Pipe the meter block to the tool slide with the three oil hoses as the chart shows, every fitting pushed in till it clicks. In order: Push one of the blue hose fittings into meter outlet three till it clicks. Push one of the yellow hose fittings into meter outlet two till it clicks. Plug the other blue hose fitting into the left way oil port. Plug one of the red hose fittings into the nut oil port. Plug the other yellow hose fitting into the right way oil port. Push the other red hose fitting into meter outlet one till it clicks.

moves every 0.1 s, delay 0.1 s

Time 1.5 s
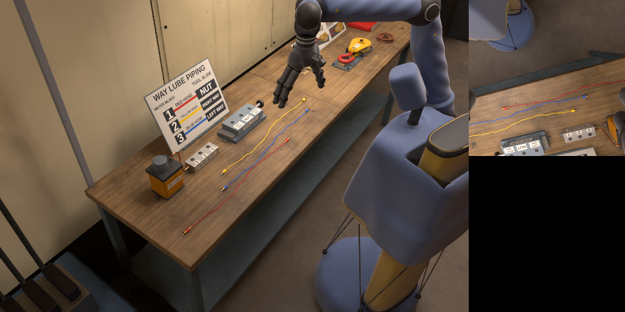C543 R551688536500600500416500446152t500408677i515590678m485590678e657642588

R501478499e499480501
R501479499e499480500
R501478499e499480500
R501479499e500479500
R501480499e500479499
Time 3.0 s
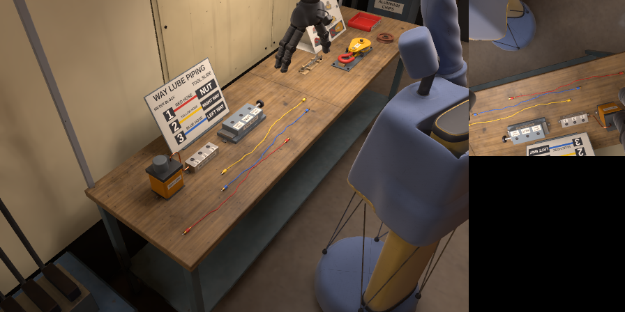C543 R551655536500600500416500446152t500408677i515590678m485590678e657608588

R501479499e499480500
R501478499e499480501
R501480498e499480500
R501479499e499480500
R501479499e500479500
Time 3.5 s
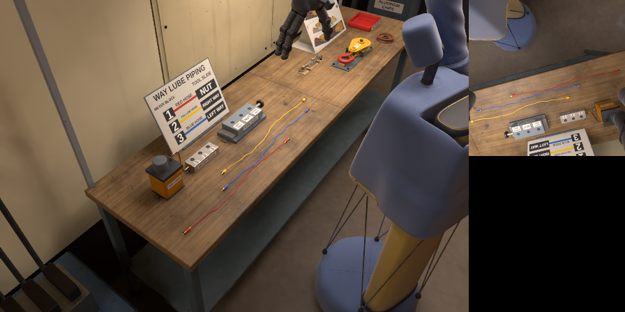C543 R551644536500600500416500446152t500408677i515590678m485590678e657597588

R502478499e500479500
R502478499e499479501
R501477499e499479501
R501478499e500479500
R501478499e500479500
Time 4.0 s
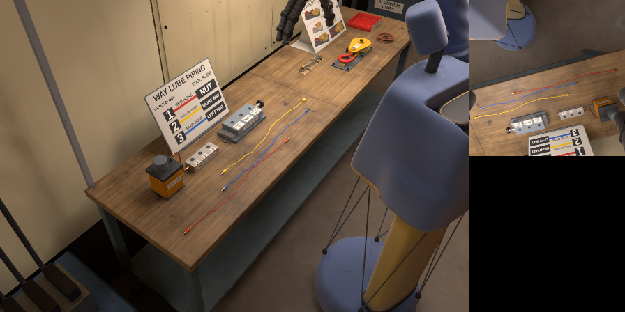C543 R551632536500600500416500446152t500408677i515590678m485590678e657586588

R501479499e500479500
R501479498e499479500
R502479498e500479500
R502480499e501479499
R501483499e502479496
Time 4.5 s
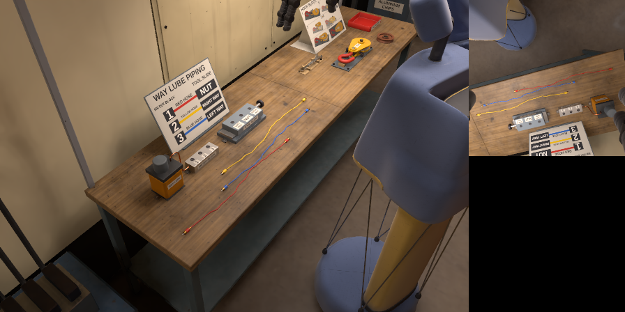C543 R551621536500600500416500446152t500408677i515590678m485590678e657574588

R501487499e501483496
R501490499e500489499
R501494499e499495501
hold
hold
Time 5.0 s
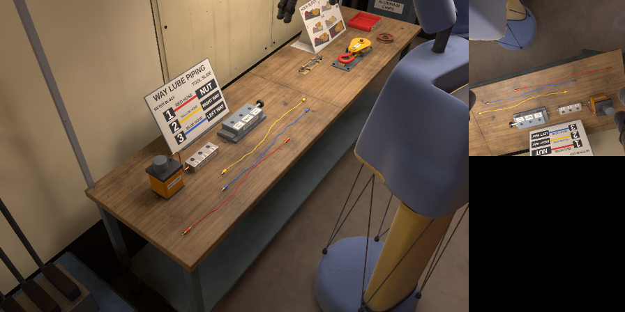C543 R551617536500600500416500446152t500408677i515590678m485590678e657569586

R501498499
hold
hold
B499501500
B496505503
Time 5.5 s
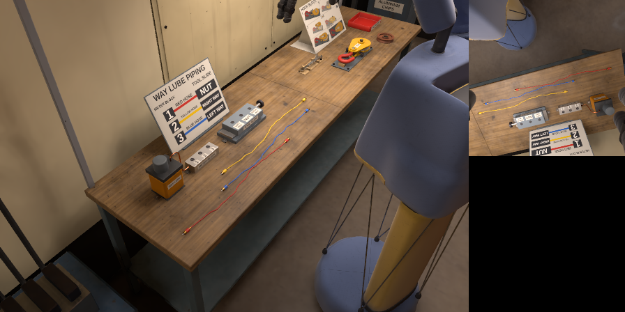C543 R551617536500600500416500446152t500408677i515590678m485590678e657569586

B491512508
B484520514
B477527519
B472534523
B467540527
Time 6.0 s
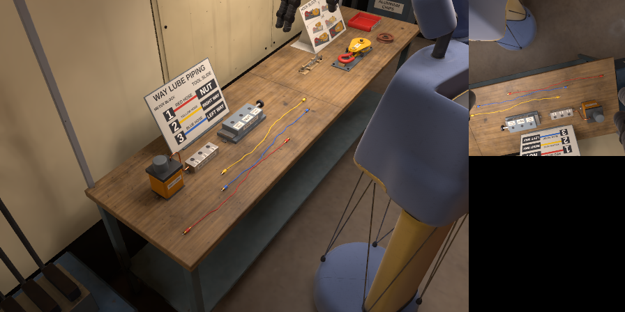C543 R548617518500600500418500442152t500408677i515590678m485590678e652569575

B463545530
R501499500 B460549533
B457551535
B456552535
B456552535
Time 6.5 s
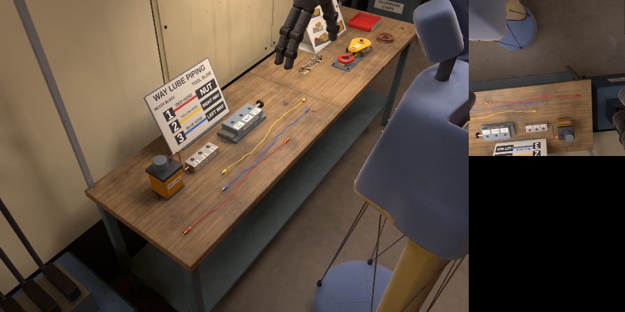C543 R543617466500600500427500432152t500408677i515590678m485590678e638569535

B458551534
B460548532
B463544530
B468538526
B474532522
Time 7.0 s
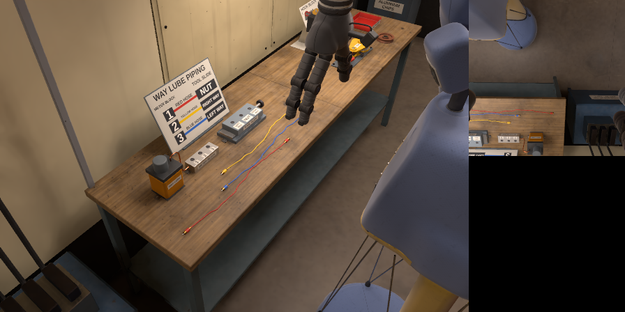C543 R544617420500600500435500424152t500408677i515590678m485590678e631569501

B479526517
B485518512
B492509506
hold
hold
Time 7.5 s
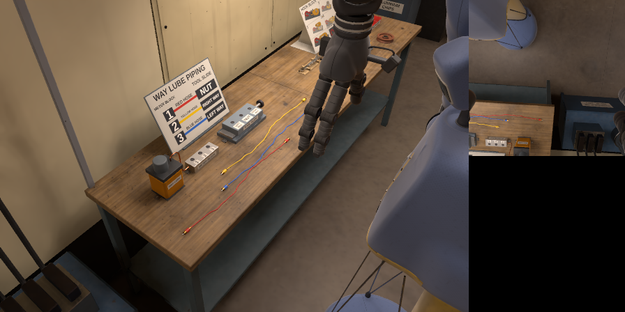C543 R546617406500600500438500421152t500408677i515590678m485590678e630568489

hold
hold
hold
hold
hold
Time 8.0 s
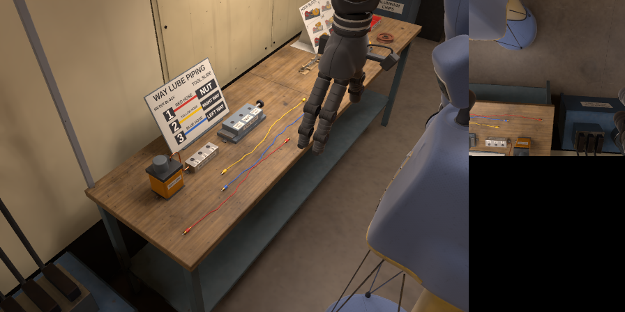C543 R545617406500600500438500421152t500408677i515590678m485590678e629569489

hold
hold
hold
hold
hold
hold
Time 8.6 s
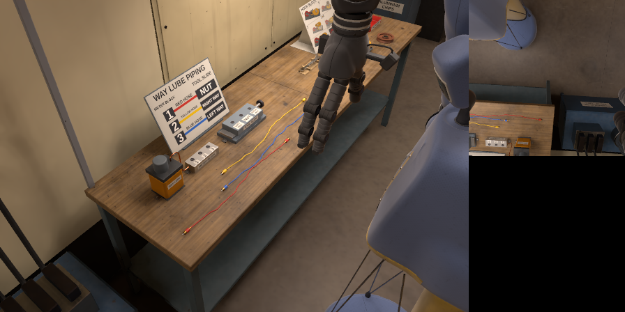C543 R545617407500600500438500421152t500408677i515590678m485590678e629569489

hold
hold
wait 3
R502499499498502499500t500508500i500492500m500492500
R502500500497505497500t500512500i500488500m500488500
R500501502494510495500t500511500i500489500m500489500
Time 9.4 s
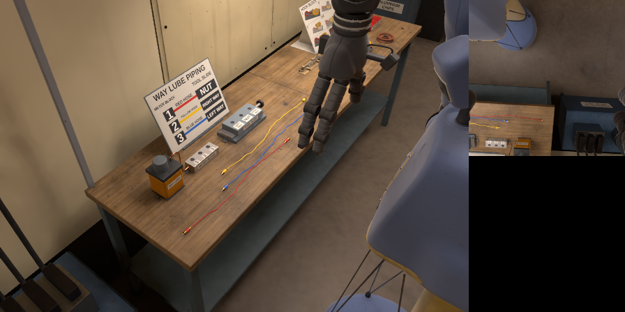C543 R546617406501600498436499423149t500413677i515585679m485585679e628569491

R499503504492513493500t500508499i500490499m500490499
R498505506492516491500t500506499i500489499m500489499
R498506507494517490500t500506500i500489500m500489500
R497509509495518490500t500507500i500488500m500488500
R497512510496518490500t500508500i500488500m500488500
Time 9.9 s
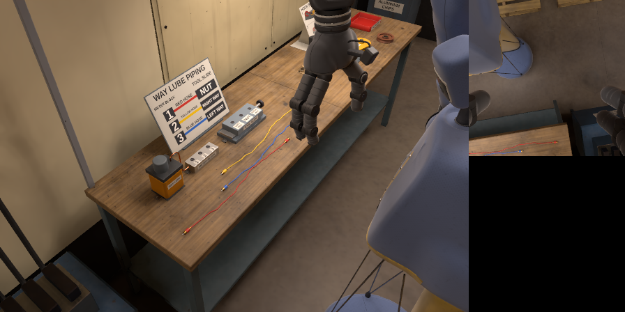C543 R544620409514598484418502443118t500427677i515567678m485567678e621571505

R496513511498518490500t500508500i500488500m500488500
R495515513500518490500t500508500i500488500m500488500
R493518515501518490500t500509500i500488497m500488497
R493519517501519490500t500509500i500488492m500488492
R492521518503519490500t500510500i500487486m500487486
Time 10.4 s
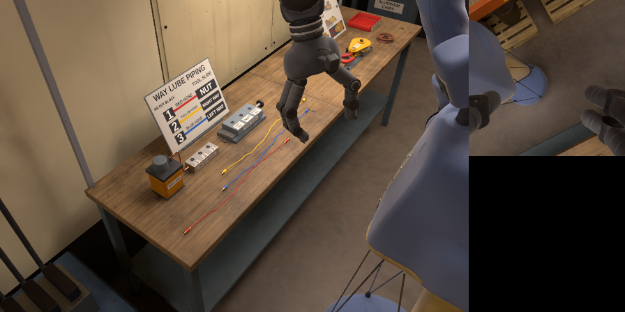C543 R541629417525594475405519474084t500440677i515547676m485547676e615574519

R492523519504518491500t500510500i500488486m500488486
R491525520504518491500t500511496i500489491m500489491
R491526521505518491500t500512489i500490496m500490496
R490527523506519492500t500512485
R489528524506519493500t500512486i500495499m500495499
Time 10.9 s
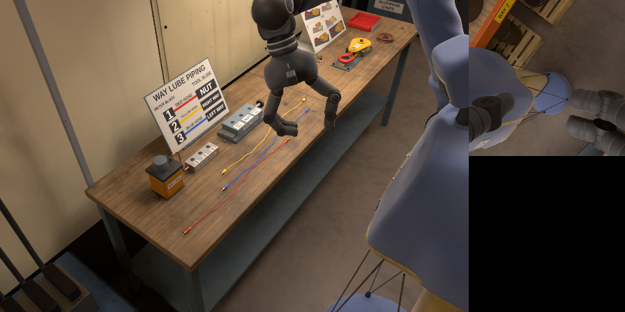C543 R536643428533590471408537510047t500458669i515528661m485528661e611577527

R489530525507518493500t500509492
R489531525507518493500t500507497
R488532526508519493500t500505500
R487533527508519494500t500505500
R487534528508518494500t500504500
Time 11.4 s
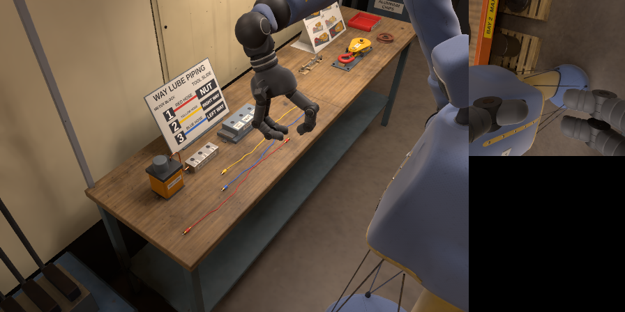C543 R530660443536588470424546546031t500472658i515525660m485525660e610578532

R488535528508518494500t500506499i500497499m500497499
R487536529509519495500t500501500i500499500m500499500
R486537529509519495500
R486537529509518495500
R486538530509518495500
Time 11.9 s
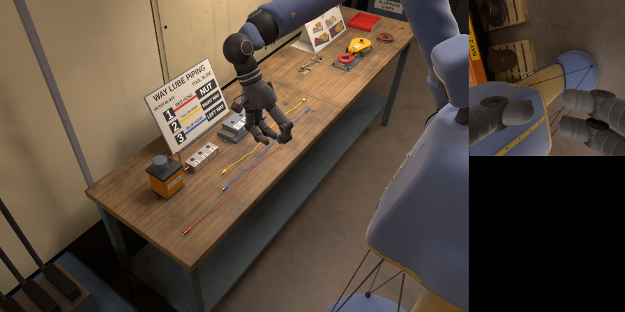C543 R522680460536588470451546574026t500475658i515523660m485523660e607580532

R486539531509519496500
R486539531509519496500
R486539531509519496500e487509503
R486540531509519497500e485512509
R486540531509519497500e484514513
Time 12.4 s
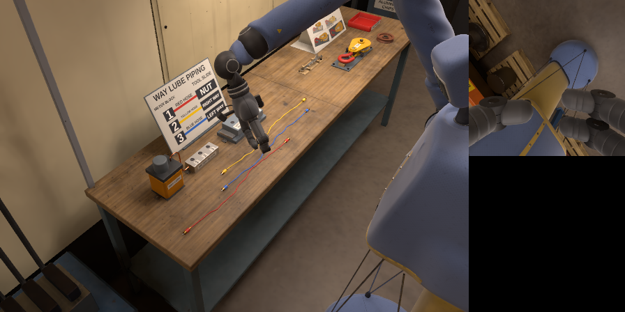C543 R515702478535589470486536592026t500475658i515523660m485523660e600585536

R486539531509519497500e483516513
R486539530509519497500e482518515
R486539530509519498500e481519516
R486539529509519498500e480521518
R486539529509519498500e480524519
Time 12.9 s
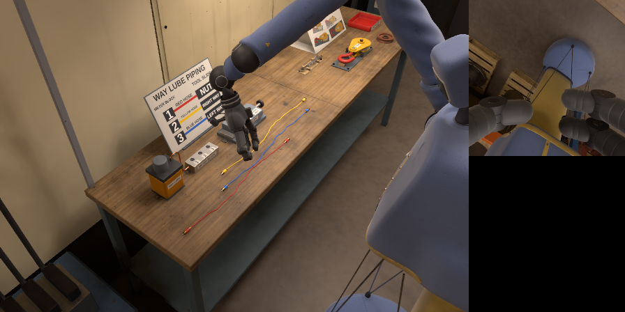C543 R507724496531591472523522595026t500475658i515523660m485523660e591596546

R486539529509520498500e480527521
R486538529508520498500e481528522
R486538528508520498500e481528520
R486537527508520499500e482531523
R487537526508519499500e483532523
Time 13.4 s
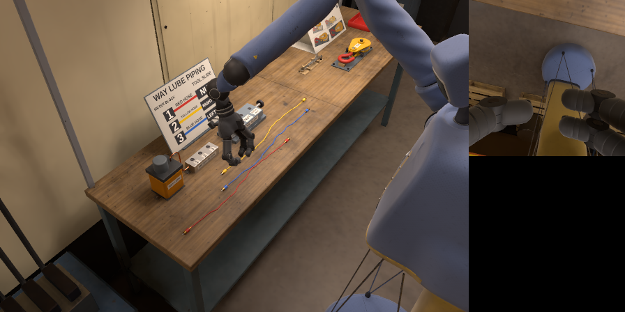C543 R500746513526593474557507582026t500475658i515523660m485523660e582611559

R488536525508519499500e484531519
R488535524508520499500e485534523
R488534524508521499500e486535523
R488534523508520499500
R488532521508520500500e489533518
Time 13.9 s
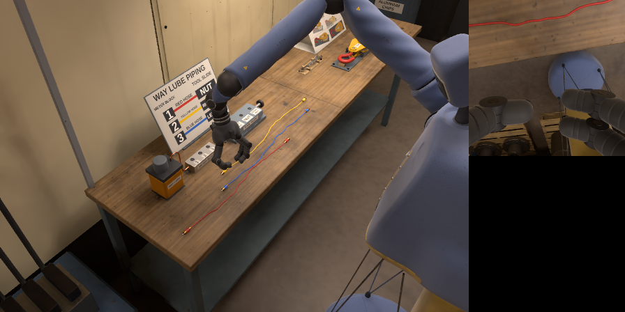C543 R493766528520595477584495555026t500475658i515523660m485523660e575627571

R489531519507520500500e491538524
R490530520507520500500
R491529519507520500500
R491528516507521501500
R492527514507521501500
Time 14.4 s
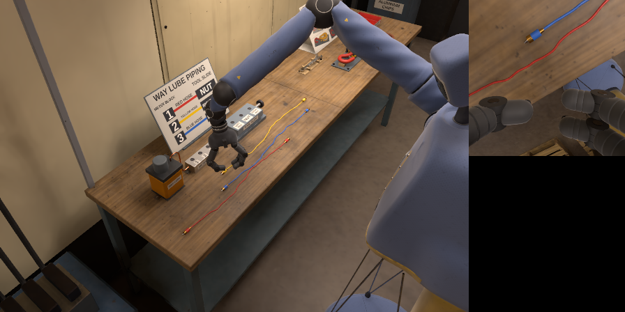C543 R488783540514597483598489519026t500475658i515523660m485523660e571644581

R493525514506520501500
R494523512506520501500
R494522511506521502500
R495520509506521502500
R496518507506520502500
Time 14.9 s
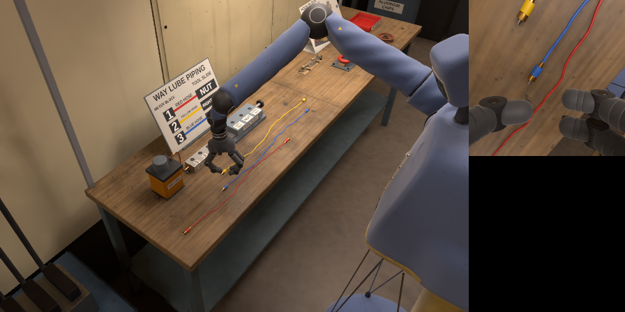C543 R484797548507599489597490479026t500475658i515523660m485523660e570656587

R497515505506520502500e496516503
R498514503505520502500e496515502
R499511502505520502500
R500507500505518502500
R501504499504514502500
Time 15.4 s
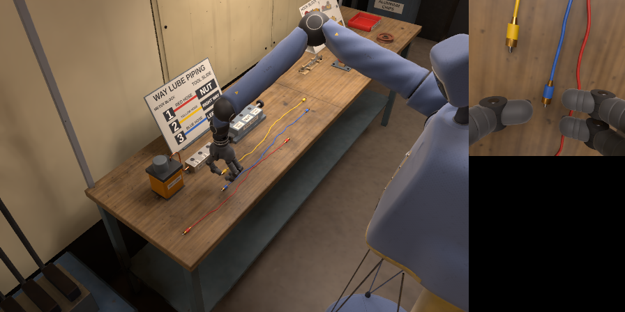C543 R483805551502600497583497444026t500475658i515523660m485523660e569662589

R501502498502509501500
R501500498501504501500
hold
hold
hold
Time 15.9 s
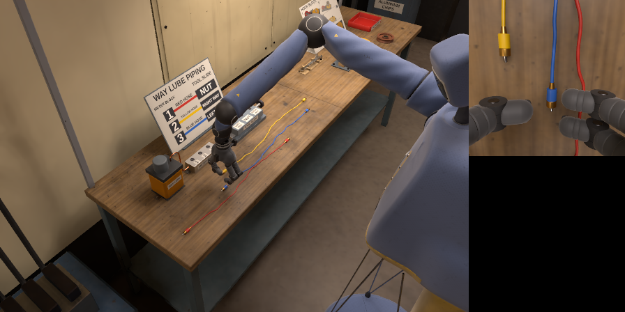C543 R483806551499600500576500435026t500475658i515523660m485523660e569663589

R500499499
hold
R500498498
hold
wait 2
R500509493501499499500
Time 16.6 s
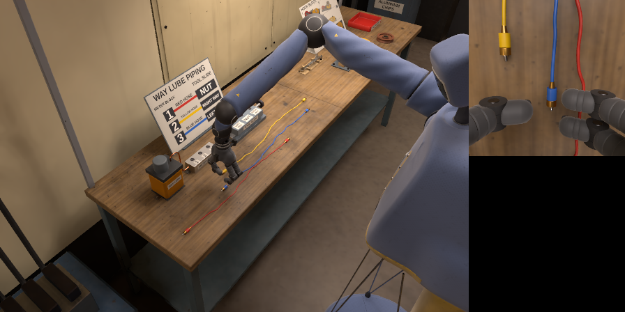C543 R483806551500600500576500435026t500475658i515523660m485523660e569663589

R499519488501497499500
R499525488500496500500
R499524493500497500500
R500519496
R501514497e494511495
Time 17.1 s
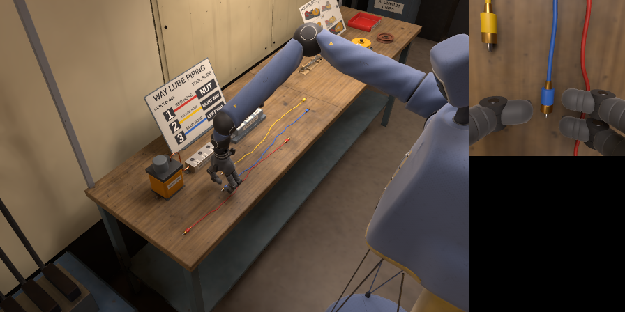C543 R482818547501600500579499439026t500475658i515523660m485523660e564671586

R501508499
R501505499
R502502502
R504501505
R506500506
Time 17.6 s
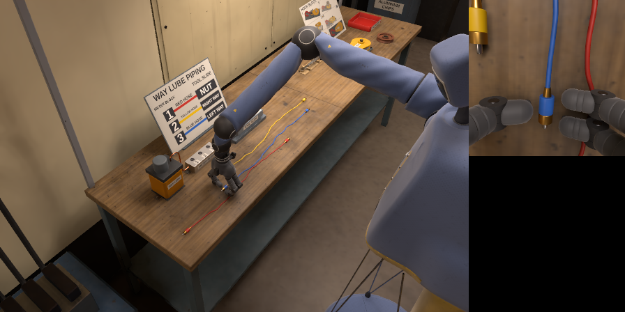C543 R483821548501600500579500438026t500475658i515523660m485523660e564673586

R506500505
R503501503
R501502500
Rt500499501
R500502499i500501501m500501501
hold
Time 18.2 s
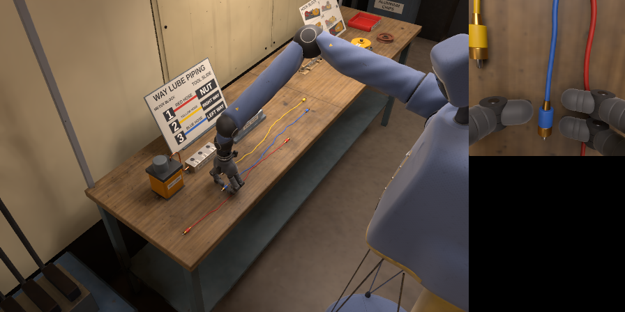C543 R485821550500600500579500439026t500475658i515523660m485524660e565673588

hold
Rt500504501i500496501m500496501
hold
Rt500504500i500495500m500495500
Rt500503500i500495500m500495500
Ri500495500m500495500
Rt500502501i500496501m500496501
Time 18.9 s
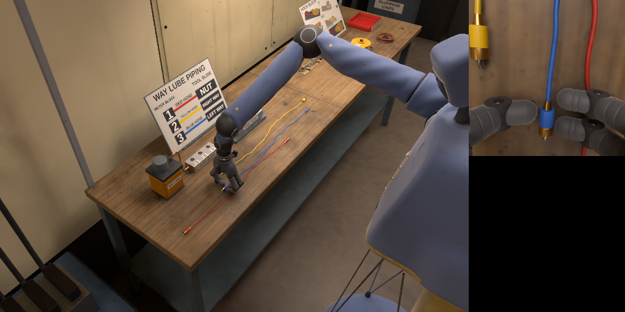C543 R484821550500600500579500439016t500480658i515518659m485518660e565673588

Rt500503501i500496501m500496501
Rt500503501i500496501m500496501
Rt500498500i500495500m500501500
Ri500495500
R500502499i500495500
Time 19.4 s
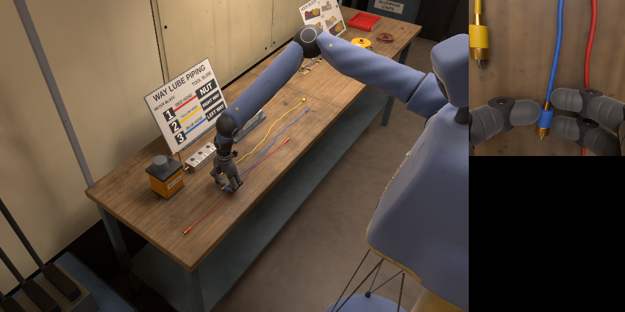C543 R485821550500600500579500439010t500481658i515512660m485514660e565673588

Ri500495500
Ri500495501
Rt500501500i500501500
Rt500505499i500498499m500497499
Rt500509497i500496497m500494498
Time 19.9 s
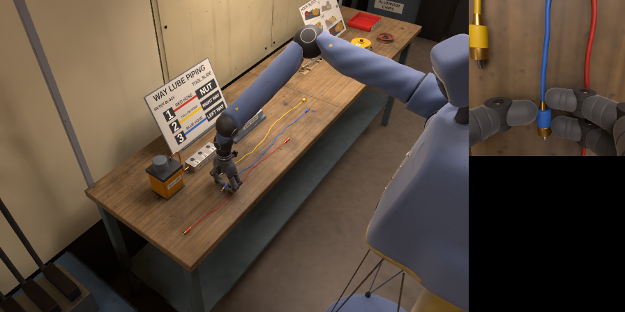C543 R484821550501600500579500438010t500480658i515508660m485516660e565673588

Rt500510496i500494497m500493497
Ri500493497m500493497
Rt500509496
R501502498
Rm500493497
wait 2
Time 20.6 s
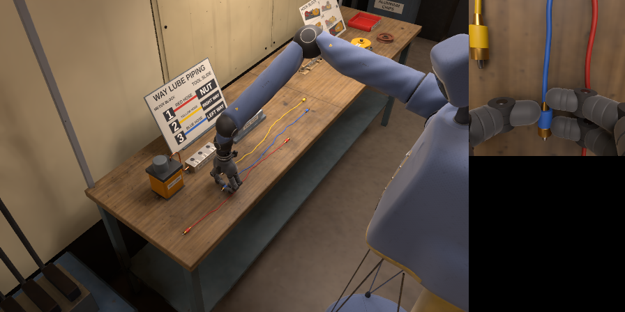C543 R484821550501600500579500438006t500482658i515508659m485514659e565673588

hold
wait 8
R501498499t500513493i500489494m500489495
R501492499501499500500t500517490i500487492m500486493
R500481500502495500500i500486492
R498472502504490500500t500515492m500488494
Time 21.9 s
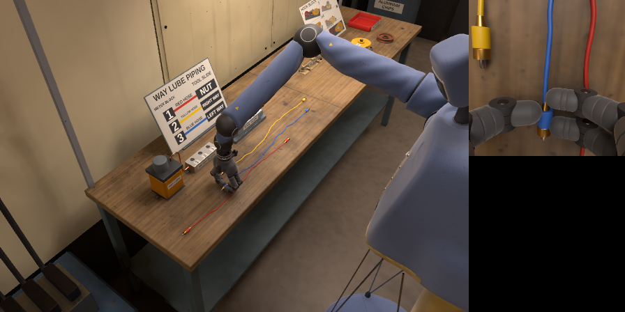C543 R484818550501600501581500441004t500484657i515508660m485513659e566670588

R497466505506485500500t500512494i500489494m500490496e499481491
R496466508508480500500i500489494e499481490
R495468513510478501500t500513493i500488494m500489495
R493469516511478502500t500515491i500486492m500488493e501477489
R492472519512478503500t500512494i500488494m500490495e504484497
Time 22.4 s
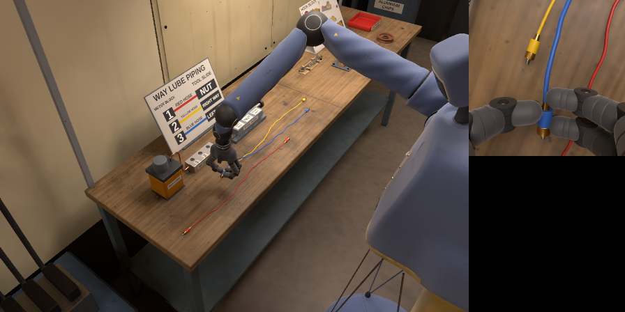C543 R482801557496599516596508474004t500484658i515508661m485513660e567656583

R492476521512479505500t500513493i500487493m500489494
R491478523513480506500t500515492i500486492m500487494
R491481524514480507500t500517490i500484490m500486492e508487503
R489483525515481509500t500518489m500485492e511502517
R489487528515482510500e513513526
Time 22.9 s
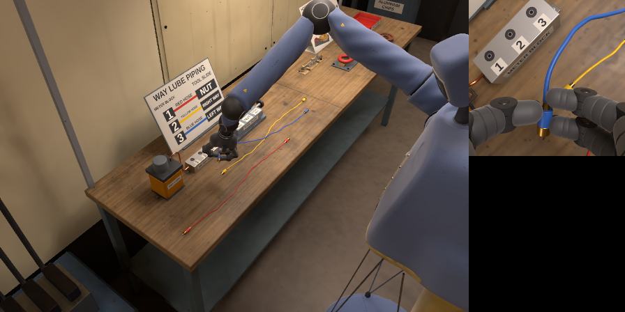C543 R476790571476591535597520515003t500485658i515508661m485513660e572648586

R489490529516484510500i500484490e513519529
R489492529517486511500e510519524
R487494527518487512500e507522521
R487497527520488513500e506531523
R488501526521490513500e505541524
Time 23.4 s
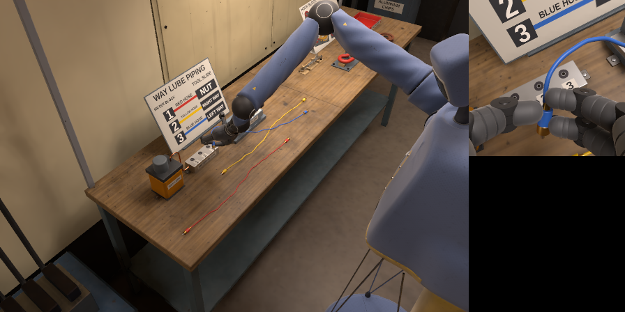C543 R469785587449570550584527548003t500485658i515507661m485513660e579658598

R488504526521492512500e503545521
R488506525522494512500e499549516
R488507523523496512500e492544505
R489510519524498511500e489546498
R489511515525500510500e483549490
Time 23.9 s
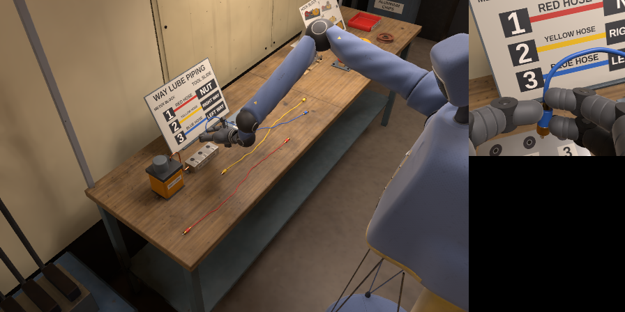C543 R463787601434539564574519564003t500485658i515507661m485513660e579675605

R492512511524501509500e480549484
R494511507522502507500
R497509504517502505500
R498504502512502504500
hold
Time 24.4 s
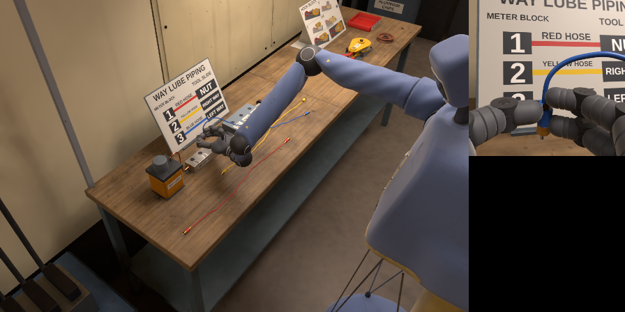C543 R459792607433506574574502567003t500485658i515507662m485513660e571699600

hold
R501499498501500501500t500517489i500485490m500485492
Rt500514492i500488492m500488494
Rt500513492
hold
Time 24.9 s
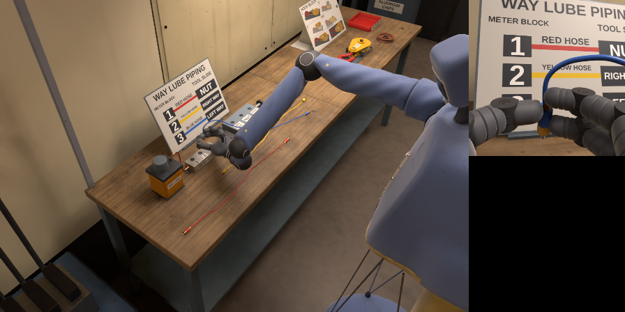C543 R459792607433502574574500567003t500485659i515506661m485513660e571704599

hold
hold
R501498497
hold
hold
hold
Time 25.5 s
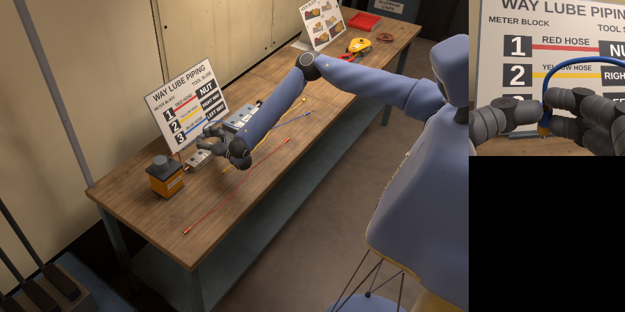C543 R459792606433502574574500567003t500485659i515506661m485513660e571704599

R503501498
R505503497
R507506496501500499500
R507507496
R507508496502501500500
R506508497
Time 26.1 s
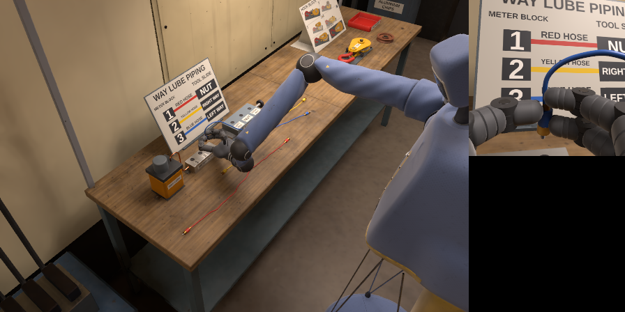C543 R462795605433502574574499567003t500485659i515506661m485513660e573710601

R504508497502500500500t500514492i500487492
R502506497i500488492
R502505496
R502503498
R501503499
